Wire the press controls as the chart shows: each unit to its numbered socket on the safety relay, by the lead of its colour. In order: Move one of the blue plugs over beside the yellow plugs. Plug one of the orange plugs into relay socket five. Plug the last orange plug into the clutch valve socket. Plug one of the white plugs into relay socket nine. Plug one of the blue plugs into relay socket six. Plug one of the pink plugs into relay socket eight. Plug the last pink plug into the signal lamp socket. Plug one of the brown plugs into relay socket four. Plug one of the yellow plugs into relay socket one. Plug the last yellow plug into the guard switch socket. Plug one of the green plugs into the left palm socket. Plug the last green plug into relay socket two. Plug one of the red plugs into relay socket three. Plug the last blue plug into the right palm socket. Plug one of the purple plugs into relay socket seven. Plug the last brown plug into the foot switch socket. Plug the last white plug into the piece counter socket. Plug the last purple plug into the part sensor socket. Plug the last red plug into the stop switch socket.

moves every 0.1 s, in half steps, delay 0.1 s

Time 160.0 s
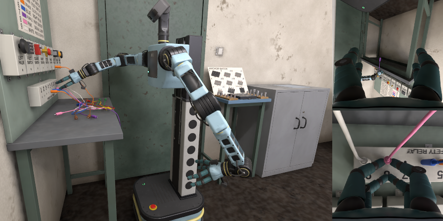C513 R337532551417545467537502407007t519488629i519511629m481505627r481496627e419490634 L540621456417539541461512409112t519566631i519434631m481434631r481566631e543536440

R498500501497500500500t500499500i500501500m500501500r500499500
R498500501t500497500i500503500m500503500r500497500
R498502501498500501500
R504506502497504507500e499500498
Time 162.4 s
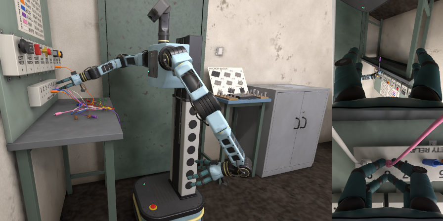C513 R337533551412535469533500406008t519490629i519514630m481505628r481495628e419493634 L540621456417539541461512409112t519566631i519434631m481434631r481566631e544536440

hold
Rt499522488
hold
hold
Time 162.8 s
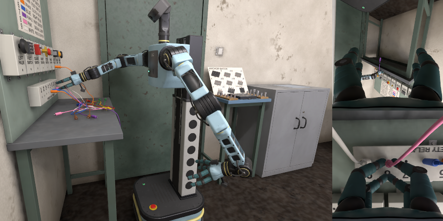C513 R337533551412535469533500406007t519490629i519514630m481505628r481495628e419493633 L540621456417539541461512409112t519566631i519434631m481434631r481566631e544536440

R493498500
R503498505
R505498504
hold
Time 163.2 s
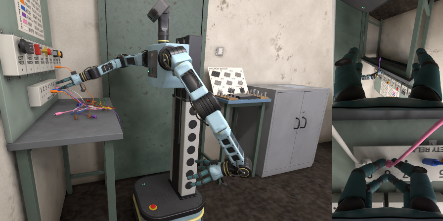C513 R337533551412535469533500406008t519490629i519514630m481505628r481495628e419493634 L540621456417539541461512409112t519566631i519434631m481434631r481566631e544536440

hold
hold
Rt500512495i500480491m500484491r500516491
Rt500500499i500500499m500501500r500501500
R500498503t500498500i500502500m500502500r500498500
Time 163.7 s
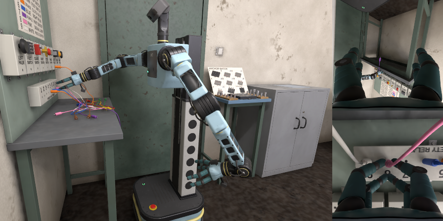C513 R338533551411534469533500406009t519490629i519514630m481505628r481495628e419493635 L540621456417539541461513409112t519566631i519434631m481434631r481566631e543536440

Rt500496500i500504500m500504500r500496500
Rt500492501i500506500m500509501r500490501
Rt500491501i500507500m500511501r500489501
Rt500494502i500505501m500510502r500490502
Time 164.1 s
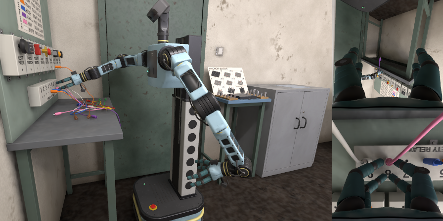C513 R337533552411534469533500406020t519484630i519520630m481511629r481489629e419493635 L540621456417539541461513409112t519566631i519434631m481434631r481566631e544536440

Rt500497501i500500501m500507501r500493501
Rm500504501
Ri500498500m500503501
hold
hold
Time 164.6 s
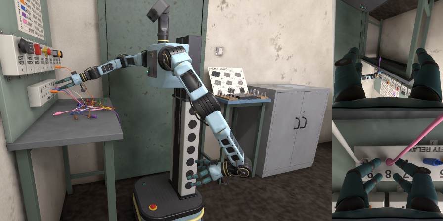C513 R337533552411534469533500406026t519479631i519521631m481520631r481480631e419493635 L540621456417539541461513409112t519566631i519434631m481434631r481566631e544536440

R510494503501500492500
R523488508507500478500
R539478514513500466500
R550470519516500460500r500499500
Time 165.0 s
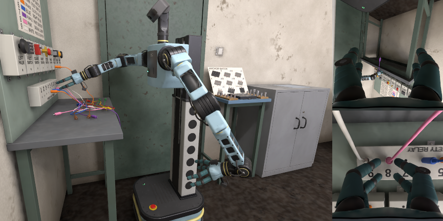C513 R340532552414541470533500406026t519479631i519521631m481521631r481480631e420492635 L540621456417539541461513409112t519566631i519434631m481434631r481566631e544536440

R563456524516500457500
R578438528515500455500
R573440524512500465500
R549460514507498478500
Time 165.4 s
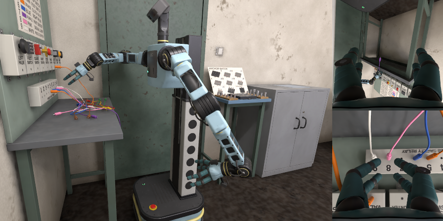C513 R351524557427564475533500405026t519479631i519521631m481521631r481479631e423485639 L540621456417539541461513409112t519566631i519434631m481434631r481566631e544536440

hold
R504496502502500496500
R501500502
hold
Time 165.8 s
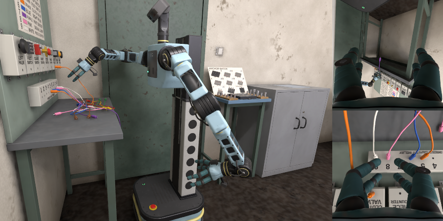C513 R355521558432569476533500406026t519479631i519521631m481521631r481479631e425483641 L540621456417539541461513409112t519566631i519434631m481434631r481566631e544536440

hold
hold
R484518494495500511500
R466538487492500523500
R454552483489500532500
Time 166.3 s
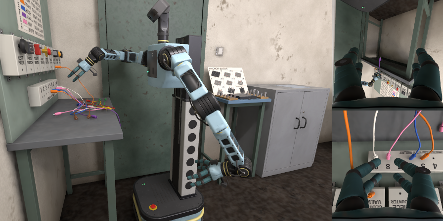C513 R355521558431568476533500406026t519479631i519521631m481521631r481479631e425484640 L540621456417539541461512409112t519566631i519434631m481434631r481566631e544536440

R453552482488500535500
R458544483489500532500e485524486
R462534485490498527500e484518484
R468522489492498523500
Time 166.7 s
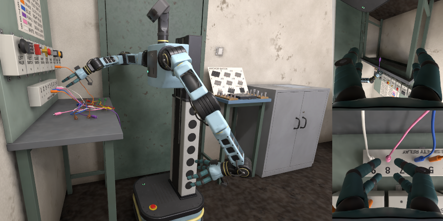C513 R346530554419552472533500405026t519479631i519521631m481521631r481479631e422488638 L540621456417539541461513409112t519566631i519434631m481434631r481566631e543536440

R471512491492500520500
R474508491494500516500
R476504490495500513500
R484502494497500510500
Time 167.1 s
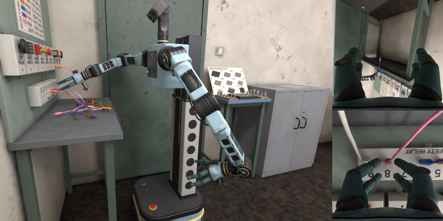C513 R340533552413540470533500406026t519479631i519521631m481521631r481479631e420491635 L540621456417539541461513409112t519566631i519434631m481434631r481566631e543536440

hold
hold
hold
hold
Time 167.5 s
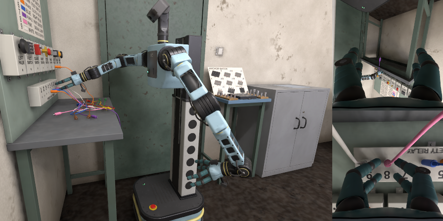C513 R338533551412536469533500406026t519479631i519521631m481521631r481479631e419492634 L540621456417539541461513409112t519566631i519434631m481434631r481566631e543536440

Rt500505500i500494500m500494500r500505500
Rt500504500i500496499m500496499r500503500
Rt500510497i500483494m500483494r500516495
Rt500505500i500495500m500495500r500504500
Rr500503501
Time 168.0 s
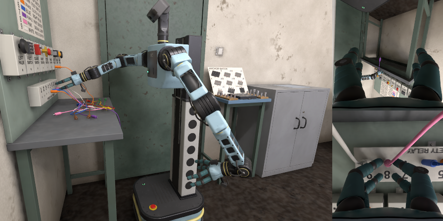C513 R338533551412536469533500406015t519484630i519515630m481515630r481483630e419492634 L540621456417539541461513409112t519566631i519434631m481434631r481566631e543536440

Rt500497501i500504501m500501502r500500502
Rm500499501
Rt500506498i500490497m500492497r500507497
Rt500518493i500475489m500478489r500521489
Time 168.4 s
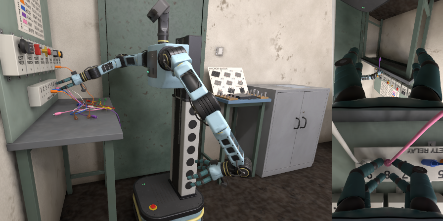C513 R338533551412536469533500406016t519484631i519516631m481511630r481488631e419492634 L540621456417539541461513409112t519566631i519434631m481434631r481566631e543536440

Rt500526487i500464478m500468478r500532479
Rt500525486i500464476m500471479r500529479
Ri500464475
Rr500528480
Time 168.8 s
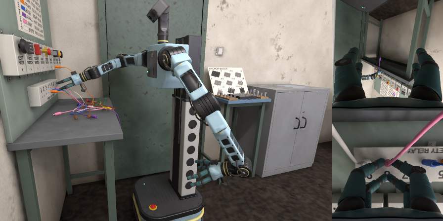C513 R338533551412536469533500406008t519488630i519512630m481504628r481494628e419492634 L540621456417539541461513409112t519566631i519434631m481434631r481566631e543536440

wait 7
R503498500
hold
hold
R501498502
R498498504
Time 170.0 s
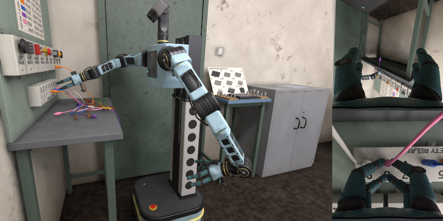C513 R338533551412536469533500406008t519488630i519512630m481504628r481494628e419492634 L540621456417539541461513409112t519566631i519434631m481434631r481566631e543536440

R495498503
R494498502
R490498500500500503500
R486498498499500506500
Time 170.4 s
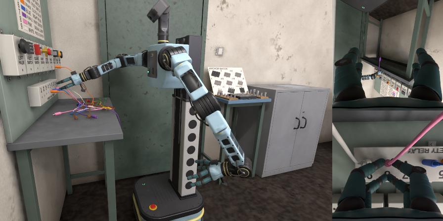C513 R338533551412536469533500406008t519489629i519512630m481504628r481494628e419492634 L540621456417539541461512409112t519566631i519434631m481434631r481566631e543536440

R483498497497500507500
R480498497497500507500
hold
hold
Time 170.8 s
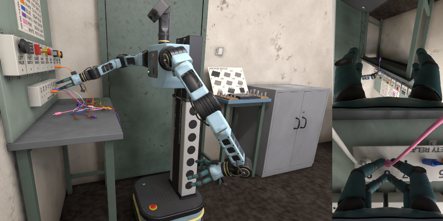C513 R337533551411534469533500406008t519489629i519512630m481504628r481494628e418493633 L540621456417539541461512409112t519566631i519434631m481434631r481566631e543536440

hold
hold
R497496502
R505496504
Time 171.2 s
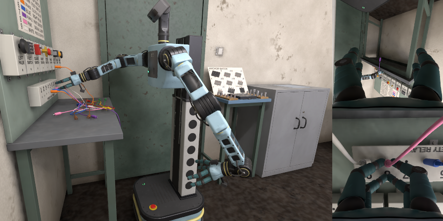C513 R337533551411533469533500406007t519489629i519512630m481504628r481494628e418493633 L540621456417539541461512409112t519566631i519434631m481434631r481566631e543536440

R505496504
R505496504
hold
Rt499523488i501463475
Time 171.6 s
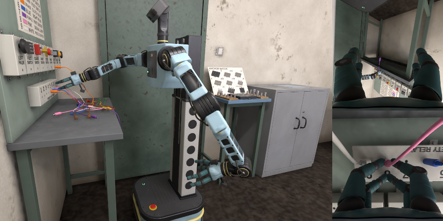C513 R337533551411533469533500406008t519489629i519512630m481504628r481494628e419493634 L540621456417539541461513409112t519566631i519434631m481434631r481566631e543536440

hold
Rt500518492i500471483m500478486r500522486
Rt500506497i500489495m500492496r500508496
R501498502t500499500i500501500m500501500r500499500
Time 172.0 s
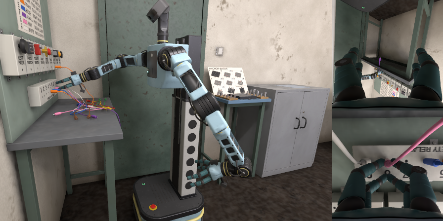C513 R337533551411533469533500406008t519488630i519512630m481504628r481494628e419493634 L540621456417539541461513409112t519566631i519434631m481434631r481566631e543536440

Rt500497500i500503500m500503500r500497500
R501498502t500496500i500505500m500505500r500495500
Rt500492500i500507500m500511501r500491501
Rt500494500i500507500m500512502r500490502
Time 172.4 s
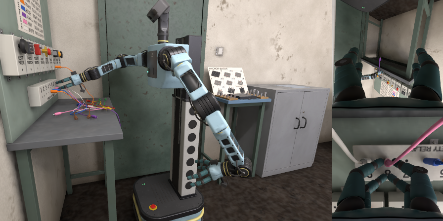C513 R337532551411532469533500406015t519485630i519516630m481507628r481491628e419493634 L540621456417539541461513409112t519566631i519434631m481434631r481566631e543536440

Rt500496501i500504501r500491503
Ri500501501m500507502r500494502
hold
Ri500499500
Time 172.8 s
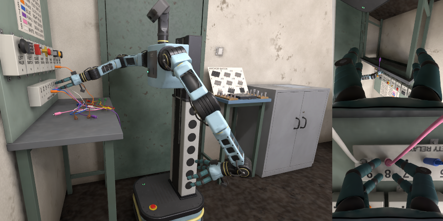C513 R337532551411532469533500406027t519479631i519522631m481518630r481481631e419493634 L540621456417539541461513409112t519566631i519434631m481434631r481566631e543536440

hold
R504498502500500497500r500499500
R517492507504500485500
R534484513509500471500
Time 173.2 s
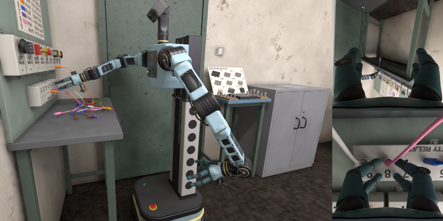C513 R337532551411534469533500406026t519479631i519521631m481520631r481480631e419493634 L540621456417539541461513409112t519566631i519434631m481434631r481566631e543536440

R547474518514500461500
R557466521516500457500
R573446524515500455500
R583434527514500458500
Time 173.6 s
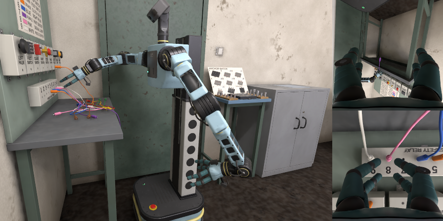C513 R346528555421555473533500406026t519479631i519521631m481520631r481479631e422488637 L540621456417539541461513409112t519566631i519434631m481434631r481566631e543536440

R565448520510500469500
R537472511507498483500
hold
hold
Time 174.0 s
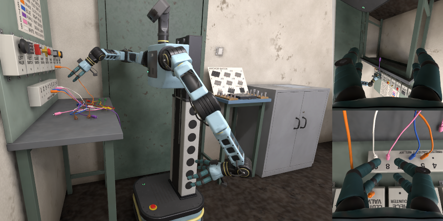C513 R356521558432569476533500406026t519479631i519521631m481520631r481479631e425483641 L540621456417539541461512409112t519566631i519434631m481434631r481566631e543536440

R500500500
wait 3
R500500500
hold
hold
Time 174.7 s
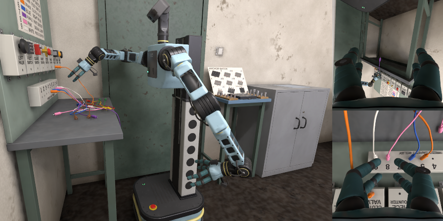C513 R356521558432569476533500406026t519479631i519521631m481520631r481479631e425483640 L540621456417539541461513409112t519566631i519434631m481434631r481566631e543536440

R501500502
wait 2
R542516490501486494500e511496509
R578532472505470489500
R588538438507458485500
R570532404511452485500
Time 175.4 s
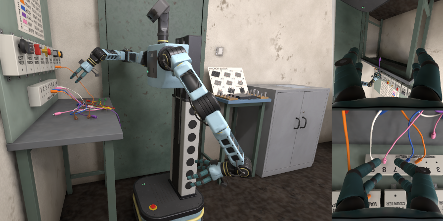C513 R362523556436571472540500408026t519479631i519521631m481520631r481479631e426483642 L540621456417539541461513409112t519566631i519434631m481434631r481566631e543536440

R549526379511450485500
R534524368511452485500
R523534369510456486500e434484400
R511550377509460489500e439494393
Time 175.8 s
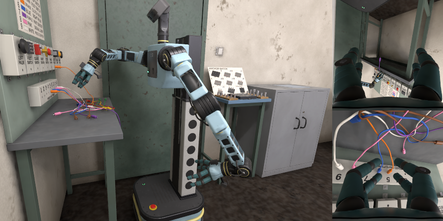C513 R372529536452579461565501424026t519479631i519521631m481521631r481479631e418481632 L540621456417539541461513409112t519566631i519434631m481434631r481566631e543536440

R495574393507464490500e449510396
R475590410507468493500
R446592428504478495500
R428580443
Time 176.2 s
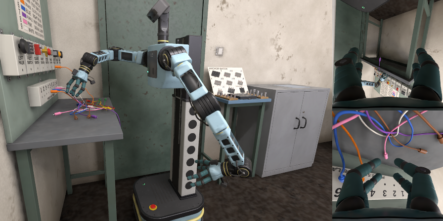C513 R372541516468584457580500440026t519479631i519521631m481521631r481479631e408482613 L540621456417539541461513409112t519566631i519434631m481434631r481566631e543536440

R441552465
R468524486
hold
hold
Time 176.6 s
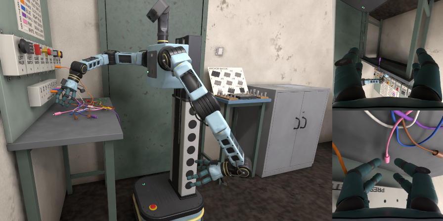C513 R362552508471585456583500445026t519479631i519521631m481521631r481479631e405487602 L540621456417539541461513409112t519566631i519434631m481434631r481566631e543536440

hold
Rt499499500
R501500502
hold
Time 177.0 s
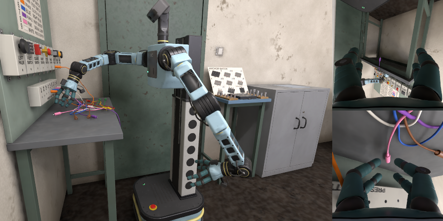C513 R362552508471585456583500444026t518479631i519521631m481521631r481479631e405488602 L540621456417539541461513409112t519566631i519434631m481434631r481566631e543536440

R498504497493500505500
R491514487484498512500
R486524480475498517500
R483528475471496521500t501501500
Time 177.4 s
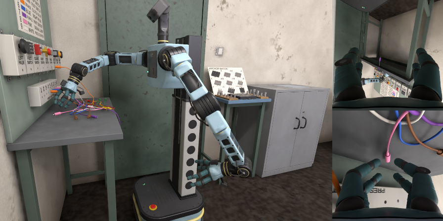C513 R361553506467581451583500445027t518478631i519521631m481521631r481479631e405489603 L540621456417539541461513409112t519566631i519434631m481434631r481566631e543536440

R487528478471496518500
R491528484478498513500
R496526491485498510500
R499524496
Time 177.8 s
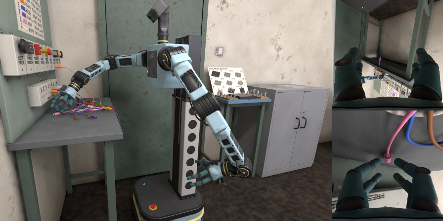C513 R358558502461569439584500446026t519479631i519521631m481521631r481479631e405495604 L540621456417539541461513409112t519566631i519434631m481434631r481566631e543536440

R500518500
hold
hold
hold
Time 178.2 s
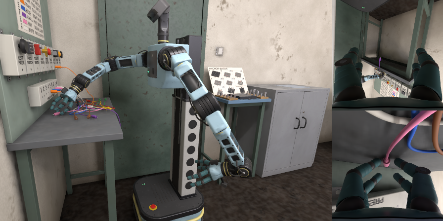C513 R358561502460567437584501446025t519479631i519521631m481521631r481479631e406498604 L540621456417539541461513409112t519566631i519434631m481434631r481566631e543536440

R500502503t500506500i500494500m500494500r500506500
R498500504t500504499i500493498m500493498r500507498
Rt500515494i500477491m500478491r500522491
Rt500523488i500464480m500466480r500534480
R500504503t500522489m500469481
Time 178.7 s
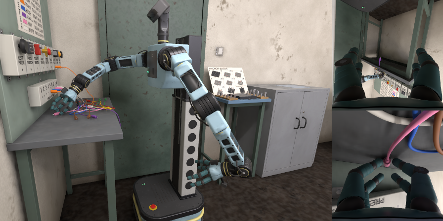C513 R357561502460567438584501446013t519485630i519514629m481513629r481487629e406498604 L540621456417539541461513409112t519566631i519434631m481434631r481566631e543536440

R502510503t500515494i500479489m500485493r500515493
R502514503t500508498i500487495m500494498r500506498
R502518503t500511496i500484493m500490496r500510496
R500520503t500514494i500480490m500486492r500514492
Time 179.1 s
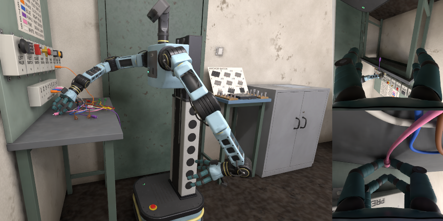C513 R357561502460567437584501446009t519487629i519512629m481505627r481494627e406499604 L540621456417539541461513409112t519566631i519434631m481434631r481566631e543536440

R500520503t500517493i500476488m500482490r500518490
Rt500519491i500473484m500479487r500521487
R500518503t500521489i500470481m500476484r500524484
R501502504t500523488i500469480m500475482r500525483
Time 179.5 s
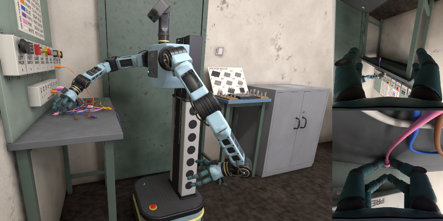C513 R358561502459566437584501446009t518486629i519511628m481505627r481495627e406499604 L540621456417539541461512409112t519566631i519434631m481434631r481566631e543536440

R507480510e499478508
R531452530e507466544
R560424551t501520490i500471482m500478485r500522485
R579402559t501521490i500470481m500477484r500523485
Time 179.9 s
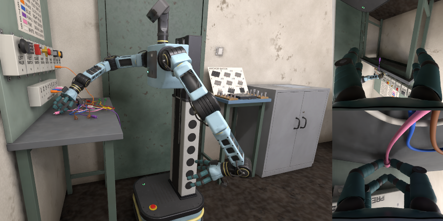C513 R359558504460567438584501446008t518487629i519511629m481505627r481495627e406496606 L540621456417539541461513409112t519566631i519434631m481434631r481566631e543536440

R580386558499502498500t500522489i500468479m500475483r500524483
R566374556499508498500
R551370562499514498500
R535370573500520500500
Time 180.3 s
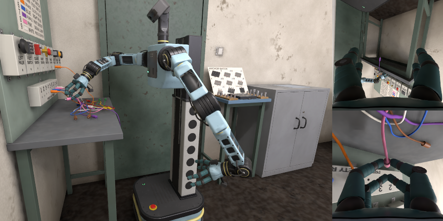C513 R372539514458566438583500444008t518487629i519511629m481505627r481495627e411489622 L540621456417539541461513409112t519566631i519434631m481434631r481566631e543536440

R522378590500524500500
R507396610500526500500
R495418628500528500500
R486436640500528500500
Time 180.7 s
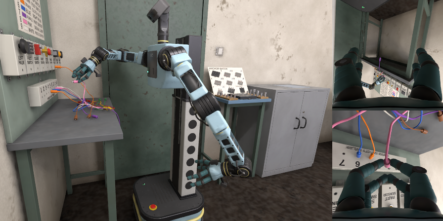C513 R376518529450566444575500434008t518487629i519511629m481505627r481495627e420483635 L540621456417539541461513409112t519566631i519434631m481434631r481566631e543536440

R482446645500528500500
R476456647498528501500
R467466648498528501500
R460476648501526502500
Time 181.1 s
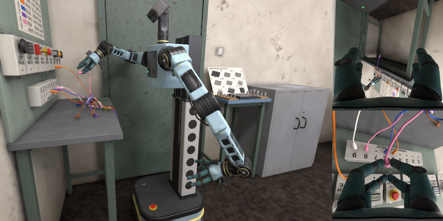C513 R372507554441565453562500422008t518487629i519511629m481505627r481495627e435485649 L540621456417539541461513409112t519566631i519434631m481434631r481566631e543536440

R452484647501526502500
R440486638501528502500
R427490622500528500500
R418492585500524500500
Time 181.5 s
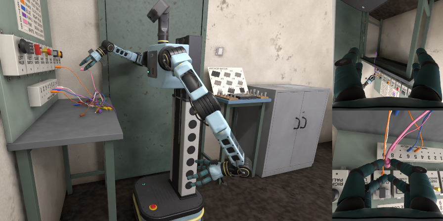C513 R364504580433565462549500413008t518487629i519511629m481505627r481495627e449489656 L540621456417539541461512409112t519566631i519434631m481434631r481566631e543536440

R411496548501518502500
R408498516501514502500
R406498498501512502500
R407498490501510502500e432476460
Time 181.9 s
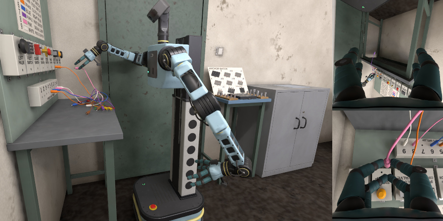C513 R346503591429565471538500407008t518487629i519511629m481505627r481495627e441487652 L540621456417539541461512409112t519566631i519434631m481434631r481566631e543536440

R413498488501510502500e437474459
R440496491
hold
hold
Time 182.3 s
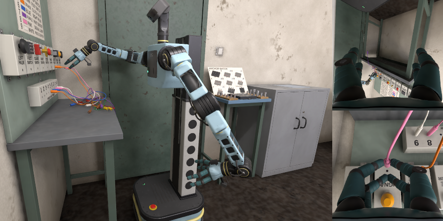C513 R333503590428565474534500406008t518487629i519511629m481505627r481495627e433484647 L540621456417539541461513409112t519566631i519434631m481434631r481566631e543536440

Rt501516493i500474485m500482489r500518489
Rt501511496i500482491m500490494r500510495
Rt500508497i500486494m500494497r500506497
hold
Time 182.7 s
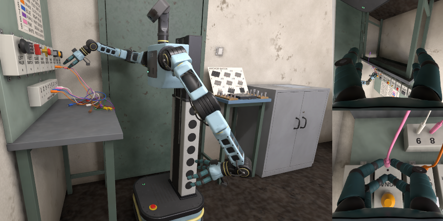C513 R332503589428564475533500406009t519487629i519512629m481505627r481495627e433484647 L540621456417539541461512409112t519566631i519434631m481434631r481566631e543536440

hold
hold
hold
hold
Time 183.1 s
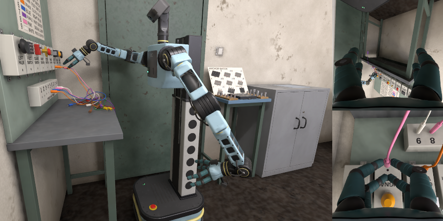C513 R332503589428564475533500406010t518486629i519512629m481506627r481494627e433484647 L540621456417539541461512409112t519566631i519434631m481434631r481566631e543536440

hold
hold
hold
R492492496500498503500
